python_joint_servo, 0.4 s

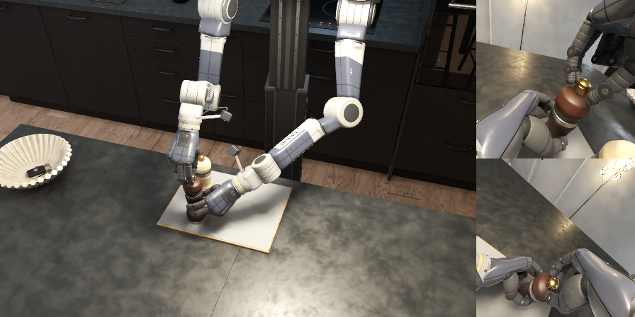R joints 19 22 -23 102 1 -86 12, 525 -211 1097, -1 -1 -100, 99 -11 -1, 26, tips 15 26 125, 24 67 126, 6 68 126, -10 41 61, -21 39 55. L joints -7 38 -53 44 92 -20 0, 526 -205 993, -21 -80 -56, -97 25 0, 40, tips 15 -20 124, 24 -75 125, 7 -76 125, -10 -43 56, -22 -42 51. Torso joints 799. Base. Camera 1462 131 2014, -74 -16 -66, -18 98 -3
right.servo_j([0.336, 0.380, -0.409, 1.772, 0.022, -1.494, 0.204])
right.gripper.move(0.026)
right.move_thumb(0.015, 0.026, 0.125)
right.move_index(0.024, 0.067, 0.126)
right.move_middle(0.006, 0.068, 0.126)
right.move_ring(-0.010, 0.041, 0.061)
right.move_little(-0.021, 0.039, 0.055)
left.servo_j([-0.128, 0.656, -0.920, 0.775, 1.597, -0.342, -0.008])
left.gripper.move(0.040)
left.move_thumb(0.015, -0.020, 0.124)
left.move_index(0.024, -0.075, 0.125)
left.move_middle(0.007, -0.076, 0.125)
left.move_ring(-0.010, -0.043, 0.056)
left.move_little(-0.022, -0.042, 0.051)
torso.move(0.799)
base.move(0.000, 0.000, 0.000)

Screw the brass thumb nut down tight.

right.servo_j([0.508, 0.523, -0.376, 1.568, 0.666, -1.581, -0.708])
right.move_index(0.024, 0.068, 0.126)
right.move_ring(-0.010, 0.041, 0.064)
right.move_little(-0.021, 0.039, 0.058)
left.servo_j([-0.131, 0.656, -0.916, 0.770, 1.603, -0.344, -0.012])
left.gripper.move(0.025)
left.move_thumb(0.018, -0.053, 0.113)
left.move_index(0.022, -0.059, 0.122)
left.move_middle(0.006, -0.059, 0.120)
left.move_ring(-0.010, -0.042, 0.056)
left.move_little(-0.021, -0.041, 0.051)
